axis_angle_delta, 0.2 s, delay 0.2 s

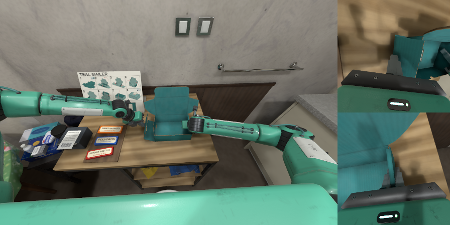R 573 -158 32, 61 -1 -79, -1 -100 0, 9. L 558 137 65, 18 -39 -90, -8 -92 38, 0. Base. Camera 131 -3 646, 67 -4 -74, -5 -100 0

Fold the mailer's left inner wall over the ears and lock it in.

right position: 0.0 0.2 -1.0; rotation: 1.00 -0.03 0.05 0.5; gripper: 0.4
left position: -0.2 -6.8 3.2; rotation: 0.80 -0.57 0.21 17.0; gripper: 0.0
base: 0.0 0.0 0.0
